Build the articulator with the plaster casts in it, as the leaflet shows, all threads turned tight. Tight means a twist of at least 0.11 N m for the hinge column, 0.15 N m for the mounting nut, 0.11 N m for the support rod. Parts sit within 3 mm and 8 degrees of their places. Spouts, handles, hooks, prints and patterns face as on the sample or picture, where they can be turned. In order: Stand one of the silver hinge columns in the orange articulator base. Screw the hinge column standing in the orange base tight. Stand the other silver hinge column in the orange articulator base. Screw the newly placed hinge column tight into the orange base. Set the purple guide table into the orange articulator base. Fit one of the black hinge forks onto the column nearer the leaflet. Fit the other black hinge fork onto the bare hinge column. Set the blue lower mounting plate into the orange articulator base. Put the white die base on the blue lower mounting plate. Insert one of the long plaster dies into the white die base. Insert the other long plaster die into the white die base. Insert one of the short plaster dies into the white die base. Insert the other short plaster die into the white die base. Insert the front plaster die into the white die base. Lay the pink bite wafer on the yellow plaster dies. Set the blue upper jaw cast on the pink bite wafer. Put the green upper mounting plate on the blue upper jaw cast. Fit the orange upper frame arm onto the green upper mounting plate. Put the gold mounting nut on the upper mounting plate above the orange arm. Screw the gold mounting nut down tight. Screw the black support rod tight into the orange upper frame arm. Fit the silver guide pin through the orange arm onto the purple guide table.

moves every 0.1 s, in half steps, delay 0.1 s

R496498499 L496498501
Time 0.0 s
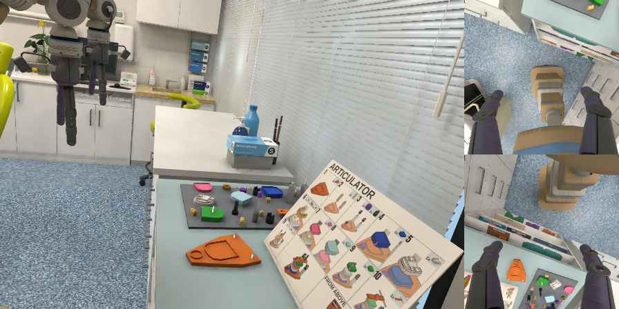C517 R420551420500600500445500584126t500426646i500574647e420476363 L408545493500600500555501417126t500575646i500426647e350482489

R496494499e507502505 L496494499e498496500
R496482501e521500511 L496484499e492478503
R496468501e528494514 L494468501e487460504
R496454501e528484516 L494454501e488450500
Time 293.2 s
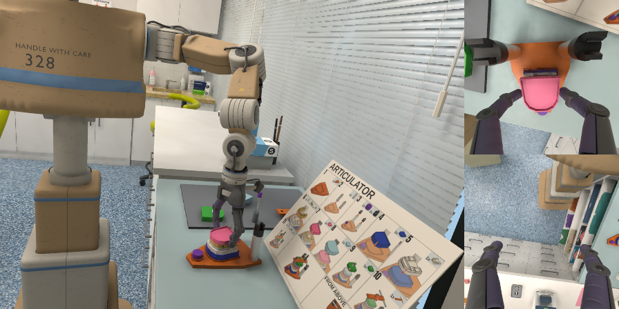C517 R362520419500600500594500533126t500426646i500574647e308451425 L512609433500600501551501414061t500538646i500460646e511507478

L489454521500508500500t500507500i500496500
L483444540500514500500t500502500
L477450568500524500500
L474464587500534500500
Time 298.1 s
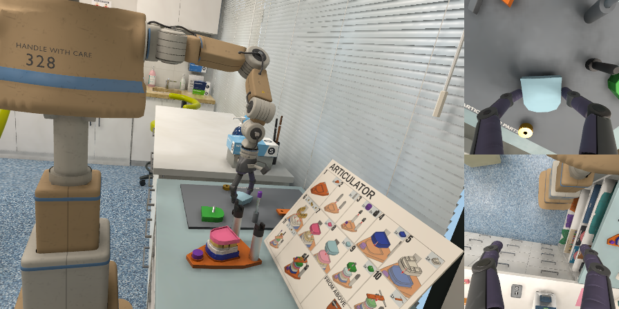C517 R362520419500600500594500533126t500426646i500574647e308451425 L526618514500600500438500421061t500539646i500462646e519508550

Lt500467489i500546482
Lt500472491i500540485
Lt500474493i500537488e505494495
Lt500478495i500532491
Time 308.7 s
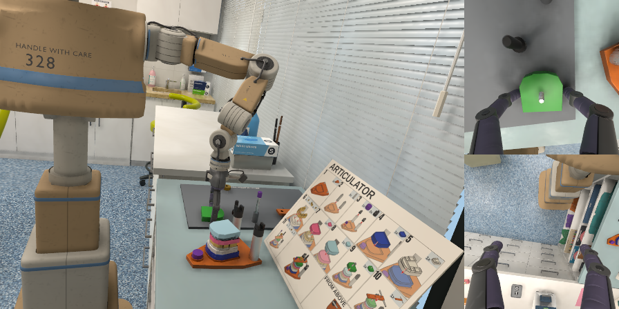C517 R362520419500600500594500533126t500426646i500574647e308451425 L503620481500600500512500401068t500544646i500459647e525513515

Lt500496500
hold
Lt500499500
Lt500488499i500520497
Lt500476495i500536490
Lt500468491i500545483
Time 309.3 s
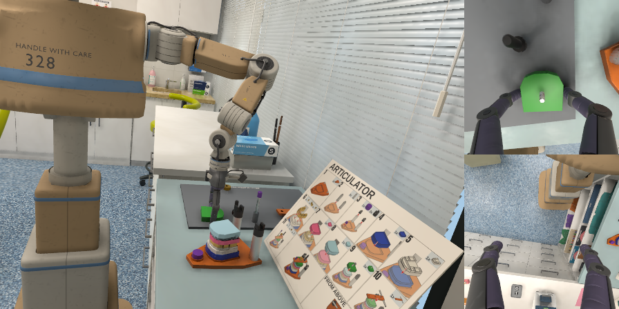C517 R362520419500600500594500533126t500426646i500574647e308451425 L503620481500600500512500401064t500542646i500461647e525513515

Lt500472493i500539487
Lt500475494i500535489
L498488502t500480496i500530492
L498476500500498500500t500483497i500526494
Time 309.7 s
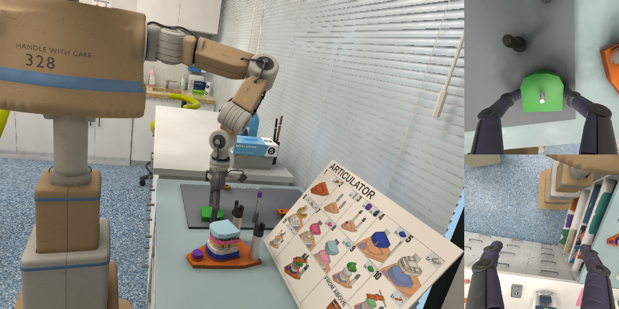C517 R362520419500600500594500533126t500426646i500574647e308451425 L503620481500600500512500401061t500540646i500462646e525513515

L495462495500490500500t500485498i500523495
L487450488500476500500t500486498i500521496
L483444479500460500500
L479448473500446500500
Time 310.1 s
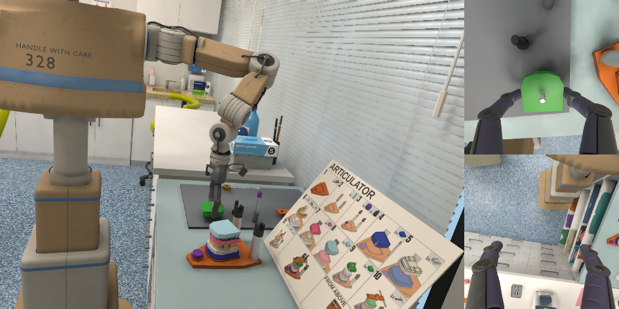C517 R362520419500600500594500533126t500426646i500574647e308451425 L503615480500600500517500402062t500541646i500462647e525510516

L476454467502436500500
L477458463502430500500
L479464463500426500500
L480468465500426500500
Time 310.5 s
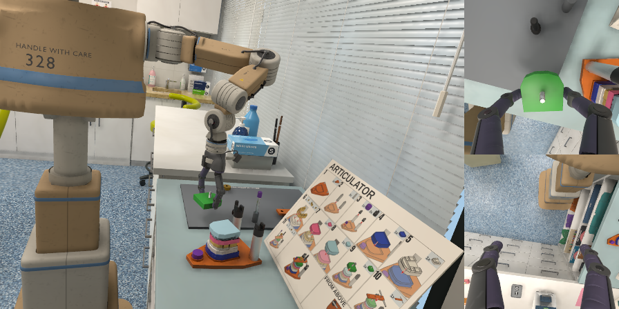C517 R362520419500600500594500533126t500426646i500574647e308451425 L499605474500600500553500415062t500541646i500462647e525508511

L483472463500424500500
L485476464500424500500e491488458
L489478462500422500500e491484460
L491478464500424500500
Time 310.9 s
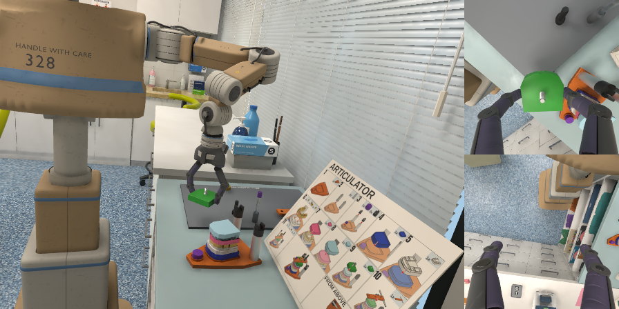C517 R362520419500600500594500533126t500426646i500574647e308451425 L495599465500600500592500460062t500541646i500462647e523506504

L495480465500424500500
L497482465500422502500e492488471
L501484466500424502500e492482473
L505486466500424500500e490488472
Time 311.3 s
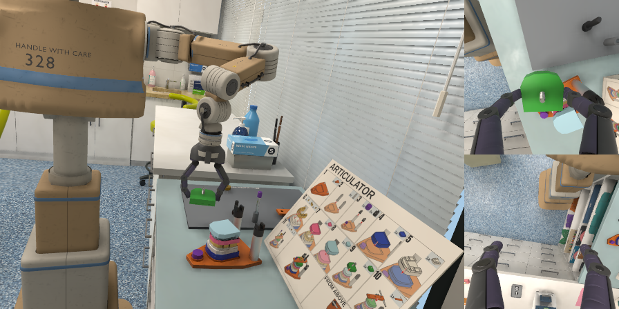C517 R362520419500600500594500533126t500426646i500574647e308451425 L495595457500600500599500513062t500541646i500462647e522504497

L506488469500422498500e491498475
L508486467498422498500e491494477
L510488469498424500500e487486476
L514490468498424500500e491488479
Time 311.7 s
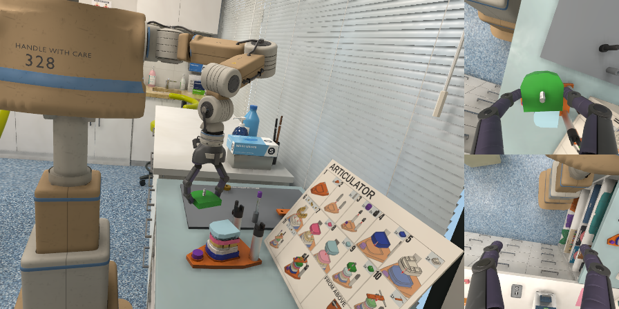C517 R362520419500600500594500533126t500426646i500574647e308451425 L496593450500600500578500563062t500541646i500462647e520502492

L518494470500424500500e487498476
L520494468500424500500
L522496471500424500500e489500478
L526498471498424500500e487494478
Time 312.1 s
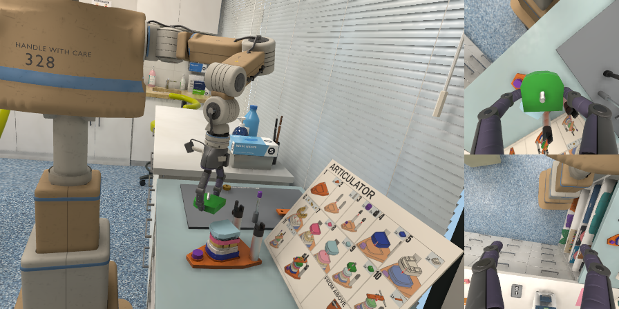C517 R362520419500600500594500533126t500426646i500574647e308451425 L500592444501600500540500592062t500541646i500462647e518500488

L528500471498426498500
L530502474498426498500
L527508477500434500500
L527512479500442500500
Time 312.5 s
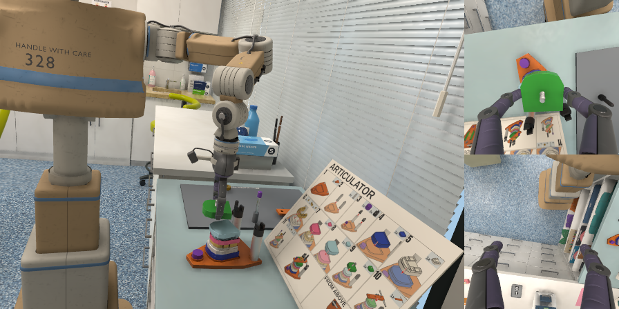C517 R362520419500600500594500533126t500426646i500574647e308451425 L505593438501600500488500599062t500541646i500462647e516501485

L520516485498456500500
L513518494498472498500
L504512499498486498500
L500504500
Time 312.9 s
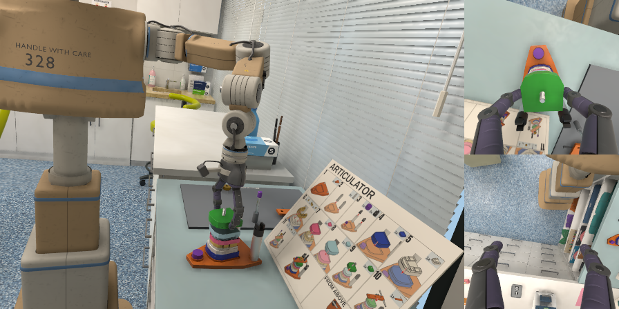C517 R362520418500600500594500533126t500426646i500574647e308451425 L511597434501600500450500587062t500541646i500462647e514504482

L498498500500500500500
hold
hold
hold
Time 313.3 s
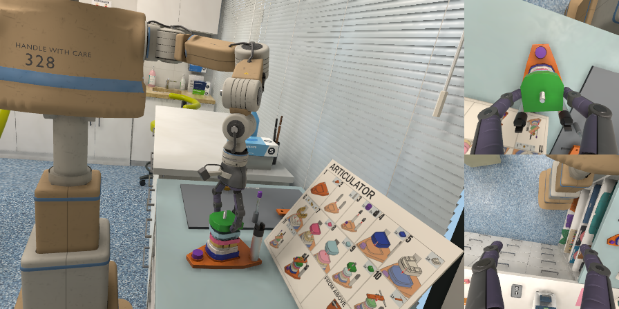C517 R362520419500600500594500533126t500426646i500574647e308451425 L511598433501600500448500586062t500541646i500462647e514505481

hold
hold
L497496504
hold
L497496504
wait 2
L498502502
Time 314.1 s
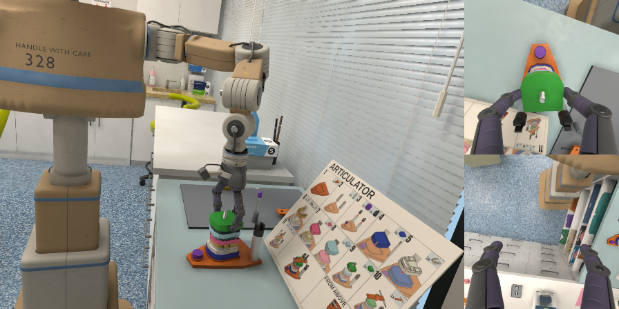C517 R362520419500600500594500533126t500426646i500574647e308451425 L511598434501600500449500586062t500541646i500462647e514505482

L498510500500500502500
L498512500
L498508502
L498504502
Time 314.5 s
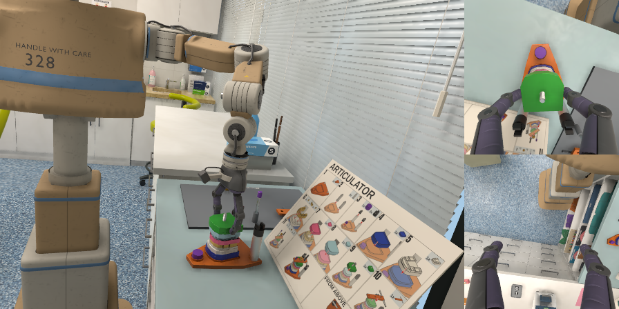C517 R362520419500600500594500533126t500426646i500574647e308451425 L511600433500600500449500586062t500541646i500462647e514506481

hold
L498498502
hold
hold
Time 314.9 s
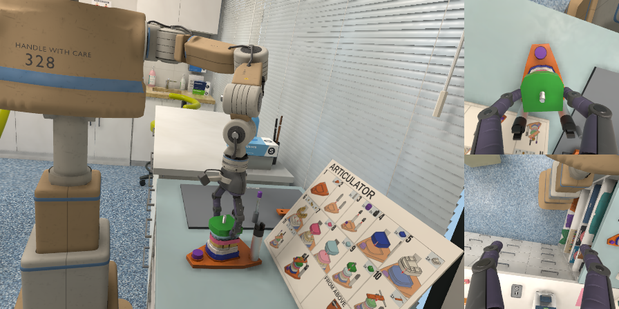C517 R362520419500600500594500533126t500426646i500574647e308451425 L512601433500600500449500586062t500541646i500462647e514507481

Lt500493500i500511499
Lt500501500i500501500
Lt500502500i500498500
L497494504t500504500i500496500
L497482504t500505500i500492500
L497468506t500505500
L502450518t500502500i500495500e510468515
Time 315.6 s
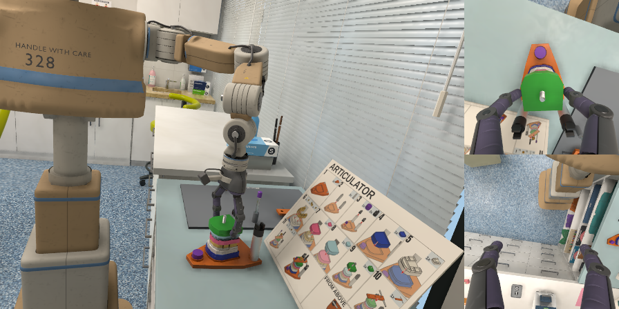C517 R362520419500600500594500533126t500426646i500574647e308451425 L512601433500600500449500586069t500544646i500459647e514506481

L509440538500502500500i500499500e518454533
L523448572500506500500t500499500e528458560
L535468600502510500500
L549484616502510500500
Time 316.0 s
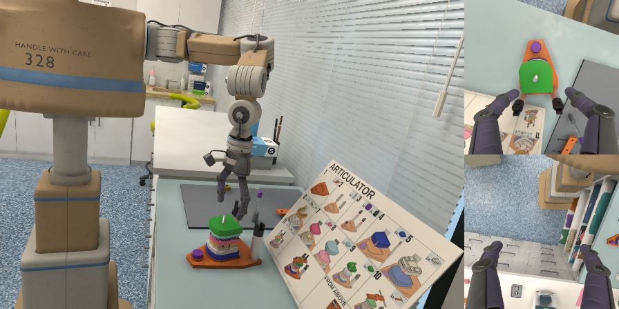C517 R362520418500600500594500533126t500426646i500574647e308451425 L514590440500600500450500587077t500547646i500454647e518499489

L557494617500510500500
L563502613500512500500
L568506606502512500500
L577510601502512500500
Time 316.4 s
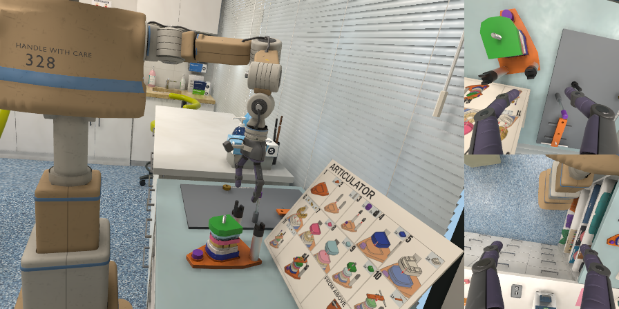C517 R362520419500600500594500533126t500426646i500574647e308451425 L525589463500600499457501590077t500547646i500454647e525499513

L580514594500512500500
L585520588500512498500
L592524583502510498500
L599528578502510498500
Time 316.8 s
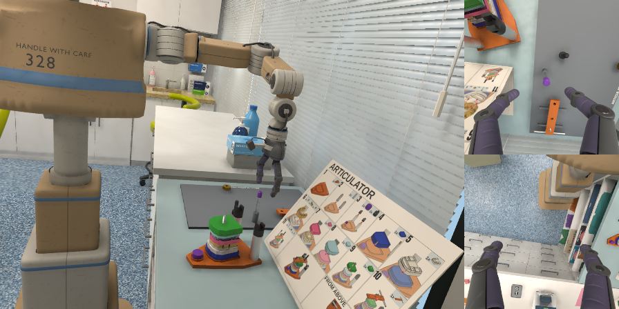C517 R362520419500600500594500533126t500426646i500574647e308451425 L542592483499600500465500594077t500547646i500454647e525503529

L602532570500512498500
L601538558500512498500
L598544550500510498500
L586548538501508496500
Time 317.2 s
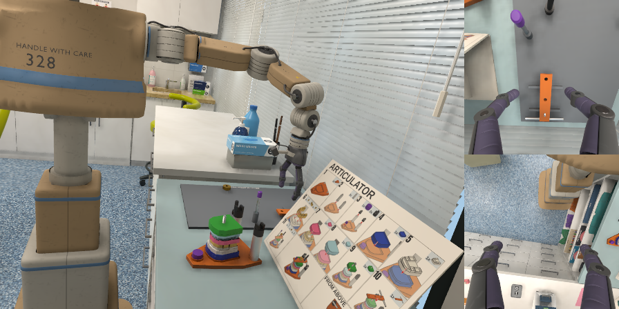C517 R362520419500600500594500533126t500426646i500574647e308451425 L563600497498600500472499596077t500547646i500454647e525506527

L569550527501506496500
L541542514501506496500
L516532502
L502518500
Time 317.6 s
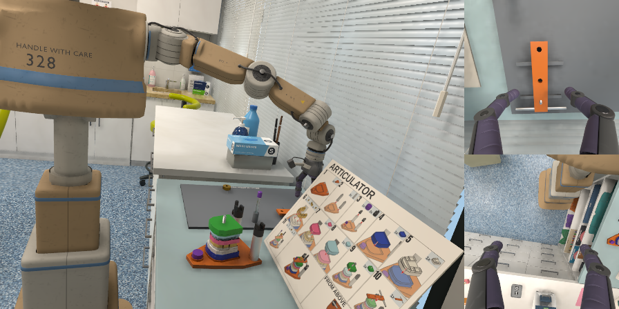C517 R362520418500600500594500533126t500426646i500574647e308451425 L577609504499600501475499597077t500547646i500454647e523519509

hold
hold
hold
hold
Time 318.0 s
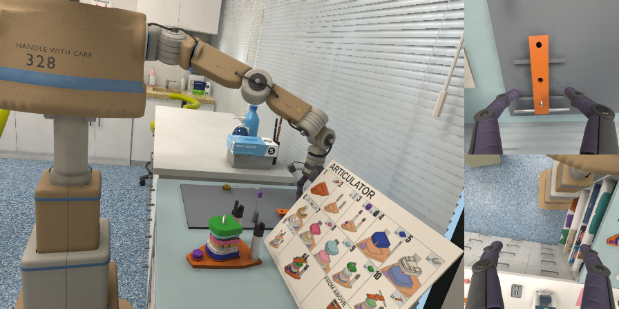C517 R362520419500600500594500533126t500426646i500574647e308451425 L579613504500600501477499597077t500547646i500454647e522523508

hold
L492496501
hold
hold
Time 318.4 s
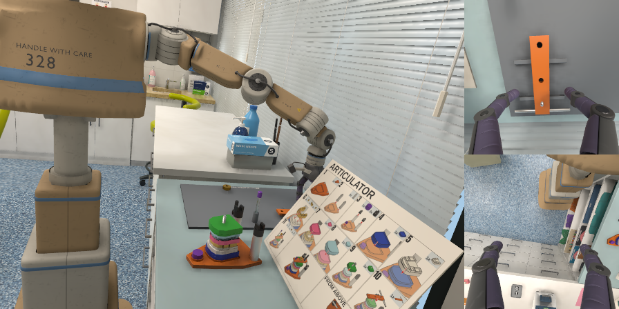C517 R362520419500600500594500533126t500426646i500574647e308451425 L579613503500600501477499597077t500547646i500454647e522523508

hold
L494498501t500495500i500505500
L494502499t500489500i500511500
L494506501t500489500i500512500
L494506501498500500500t500489500i500512500
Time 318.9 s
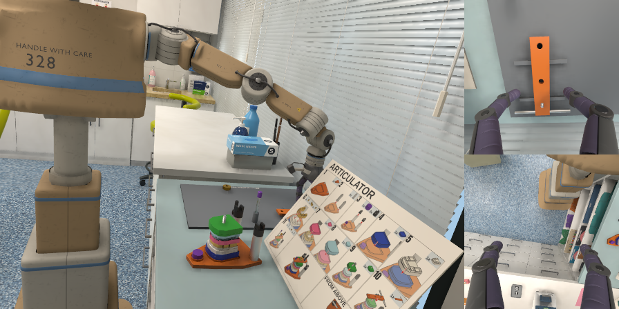C517 R362520419500600500594500533126t500426646i500574647e308451425 L579613503500600501477499597068t500543646i500458647e522523508

L494508501t500496499i500506499
L494510501t500486497i500521495
L494510501t500495499i500507498
L496508501t500485497i500521494
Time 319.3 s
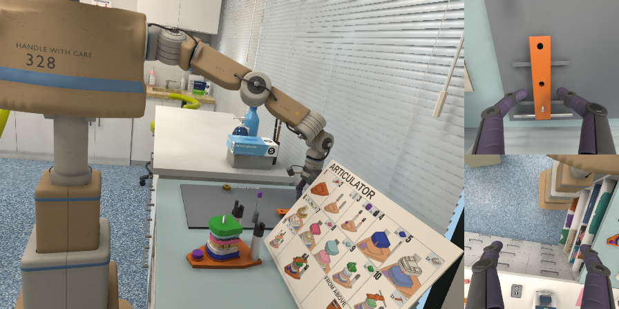C517 R362520419500600500594500533126t500426646i500574647e308451425 L578616503500600500477500597045t500532645i500471646e521525508

L496506501t500504502i500492503
L496504501i500491503
L496502503t500509502i500486504
L496500503t500504501i500493501
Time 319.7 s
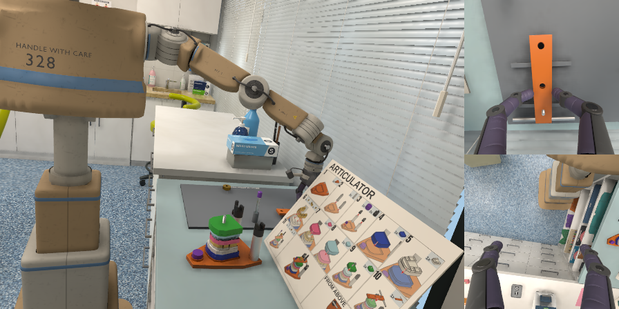C517 R362520419500600500594500533126t500426646i500574647e308451425 L578618503500600500477500597029t500525645i500479644e520528508

Lt500501500i500498500
hold
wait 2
Lt500494500i500506500
Lt500497499i500505499
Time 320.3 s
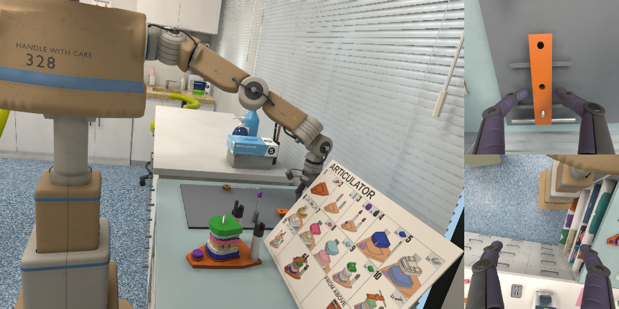C517 R362520419500600500594500533126t500426646i500574647e308451425 L578619503500600500477500597045t500531646i500470647e520528508

Lt500487497i500519495
Lt500495500i500505500
Lt500497501i500503501
Lt500494498i500510497
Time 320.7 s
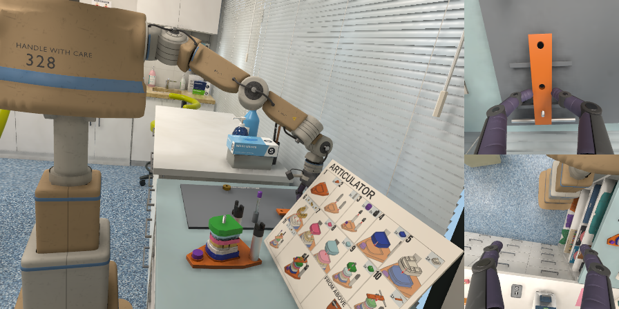C517 R362520419500600500594500533126t500426646i500574647e308451425 L578619503500600500477500597028t500524645i500479645e520528508

Lt500482493i500528488
Lt500472486i500541476
Li500539478
Lt500471486i500540477
L494490501
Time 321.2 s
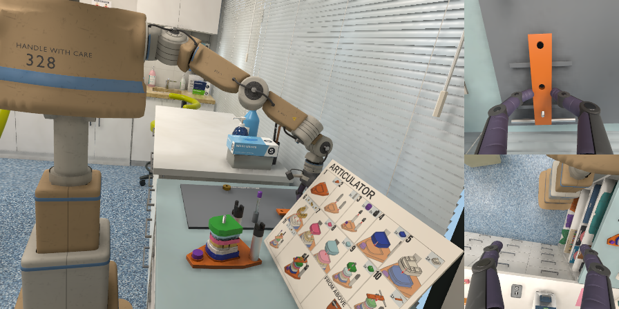C517 R362520419500600500594500533126t500426646i500574647e308451425 L578619503500600500477500597025t500522645i500480645e520529508

L494480501
L494464499t500472487i500541477
L486440498500498498500
L474418495
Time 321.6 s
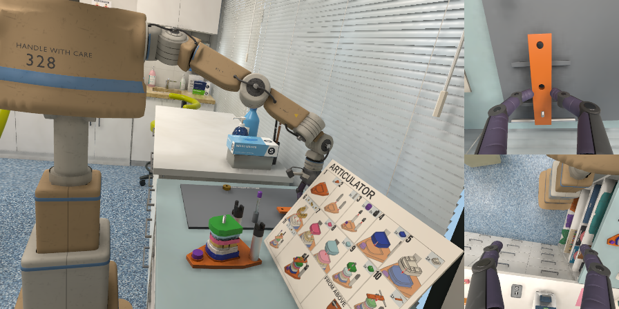C517 R362520419500600500594500533126t500426646i500574647e308451425 L578617503500600500477500597025t500522645i500480645e521525508

L449404487500496502500
L428402478
L410410466502494502500
L399418454502492502500
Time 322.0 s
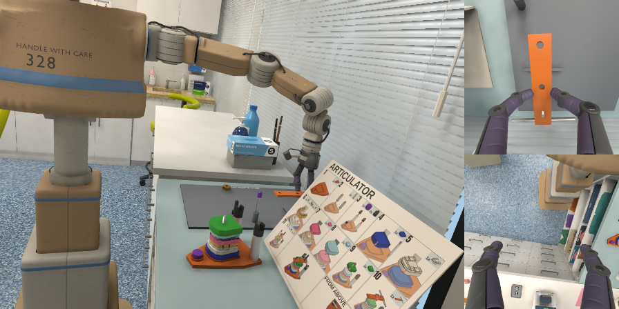C517 R362520419500600500594500533126t500426646i500574647e308451425 L571599500501600499474501597025t500522645i500480645e525508523

L398436446500490502500
L397448438500488502500
Re502500498 L398462430500488502500e502480482
L398470420500488502500e506474458
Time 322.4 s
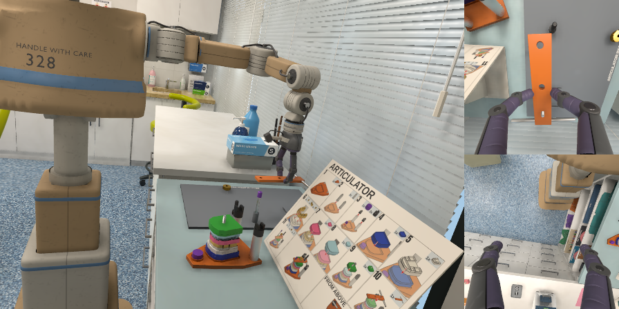C517 R362520419500600500594500533126t500426646i500574647e308451425 L551586490501600500468500595025t500522645i500480645e525504533

L401476410500486502500e505472434
L404484402500486502500e503472416
L411492395500486502500e496464397
L420500390498488502500e487462387
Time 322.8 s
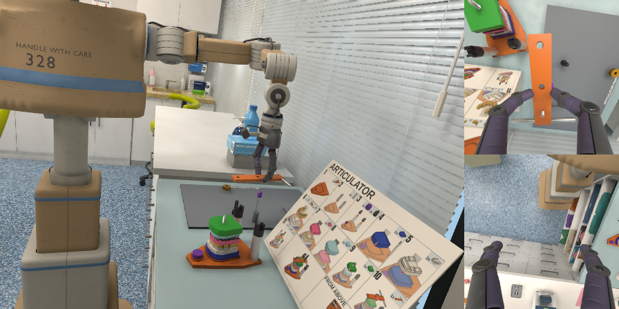C517 R362520419500600500594500533126t500426646i500574647e308451425 L532582472501600500460500592025t500522645i500480645e525499522

L430508388498488502500
L439514387500488502500
L449522396500490502500
L460528410498492502500
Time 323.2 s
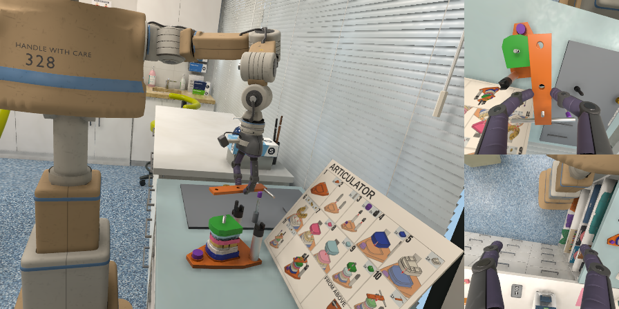C517 R362520419500600500594500533126t500426646i500574647e308451425 L519584449501600501453500588025t500522645i500480645e521494499

L474528438498494502500
L484524466498496500500
L492516487
hold
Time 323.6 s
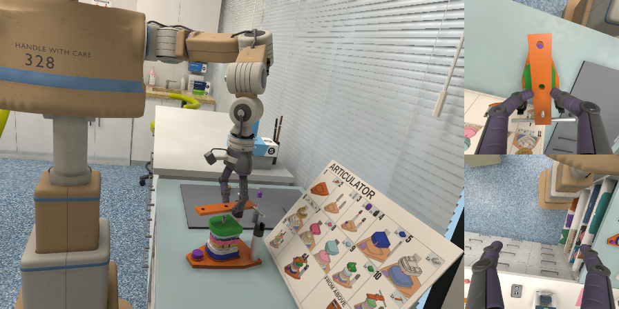C517 R362520418500600500594500533126t500426646i500574647e308451425 L513590435500600501449499586025t500522645i500480645e515497484

hold
hold
hold
hold
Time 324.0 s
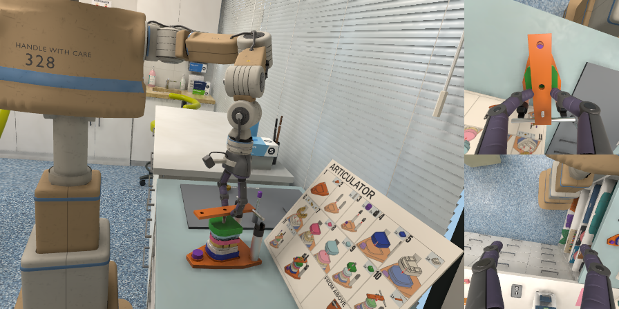C517 R362520419500600500594500533126t500426646i500574647e308451425 L513591435500600500449500586025t500522645i500480645e515498483

L500496502
hold
L499496504
hold
hold
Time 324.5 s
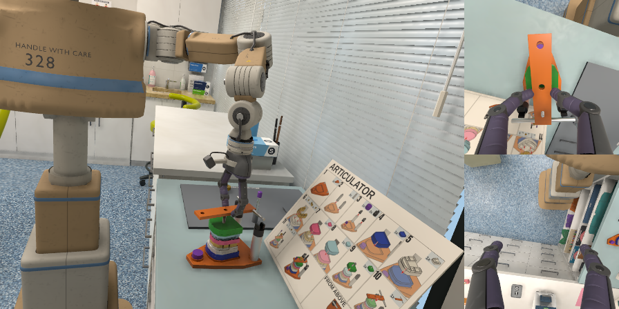C517 R362520419500600500594500533126t500426646i500574647e308451425 L513591435500600500449500586025t500522645i500480645e515498484

hold
L498502502502500502500
L498510500502502502500
L498512500
L498508502
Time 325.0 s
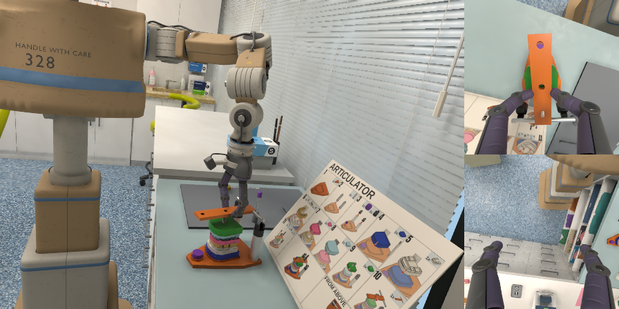C517 R362520419500600500594500533126t500426646i500574647e308451425 L513592435499600501449499586025t500522645i500480645e515499483

L497506504500500500500
L497510504
L498512502
L498512502
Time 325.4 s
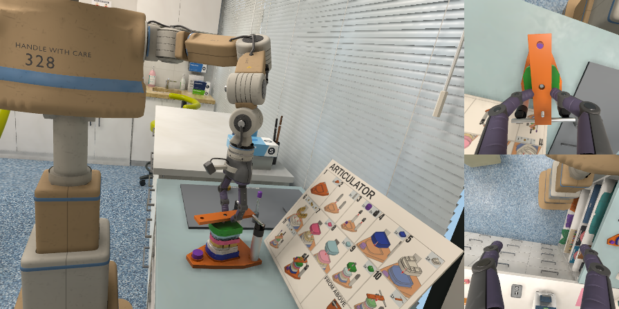C517 R362520419500600500594500533126t500426646i500574647e308451425 L514595435499600501449499586025t500522645i500480645e515500482

L498508502
L496504501
hold
hold
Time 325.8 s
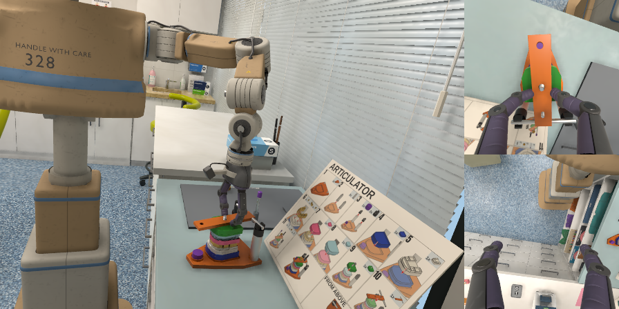C517 R362520419500600500594500533126t500426646i500574647e308451425 L514597435499600501449499586025t500522645i500480645e514502482

L498498502t500485495i500523491
L498496502t500501500i500501500
Lt500502500i500498500
L498494502t500504500i500496500
L497484504t500503500i500496500
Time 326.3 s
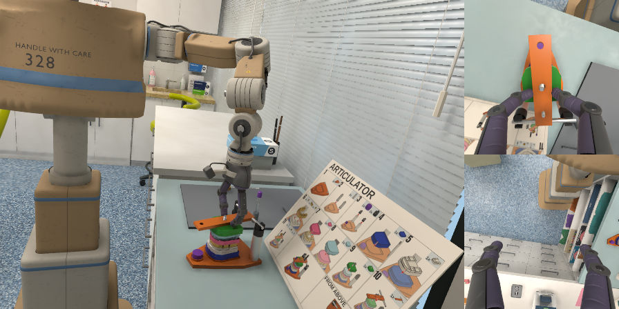C517 R362520419500600500594500533126t500426646i500574647e308451425 L514597435499600501449499586030t500525645i500479646e514502482

L497472508
L497458524500506502500i500496500
L498450546497514504500t500502501i500496501e524470548
L498460574497522508500e534474575
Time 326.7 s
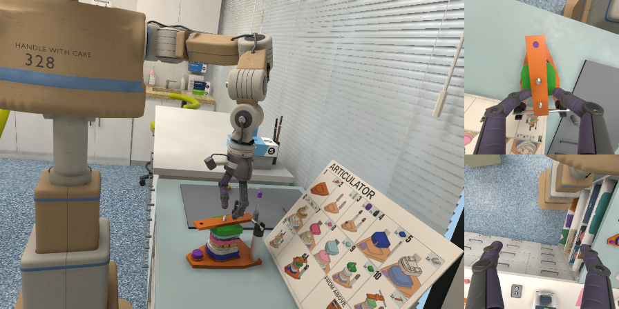C517 R362520418500600500594500533126t500426646i500574647e308451425 L514593436499600501451499587035t500527645i500475646e516499485

L499476597497526510500e538488596
L499494609496530512500t500501500i500499500e533504603
L501502611496532512500i500499500
L499510609498532512500
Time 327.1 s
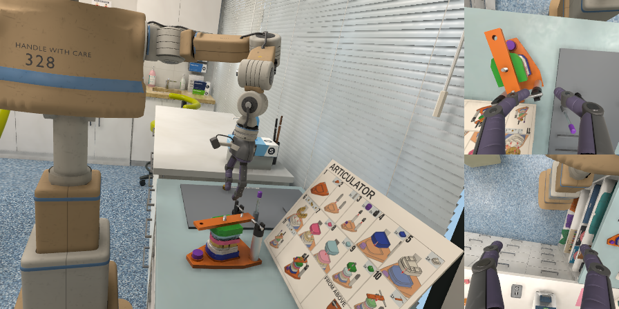C517 R362520419500600500594500533126t500426646i500574647e308451425 L514588456492600498469499595040t500529646i500472646e523496504

L497516609498530512500
L497520609498530512500
L499522609499530510500
L500524607501532510500
